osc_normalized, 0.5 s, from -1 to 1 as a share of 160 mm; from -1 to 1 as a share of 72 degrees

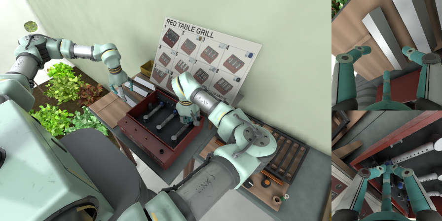R 531 -29 63, 17 1 -99, -49 87 -8, 0, tips 0 -8 147, 4 2 144, -6 3 147. L 449 351 61, 0 0 -100, 100 -6 0, 80, tips 0 48 147, 42 -24 147, -42 -24 146. Base. Camera 147 -286 676, 44 47 -77, 67 -74 -7

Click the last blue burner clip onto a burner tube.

[0.004, 0.004, 0.071, 0.000, 0.000, 0.000, 0.82, 0.000, 0.026, -0.020, -0.041, -0.021, -0.036, 0.034, -0.019, -0.034, 0.003, 0.000, -0.002, 0.000, 0.000, 0.000, -0.13, 0.000, 0.000, 0.000, 0.000, 0.000, 0.000, 0.000, 0.000, 0.000, 0.002, 0.001, 0.000]
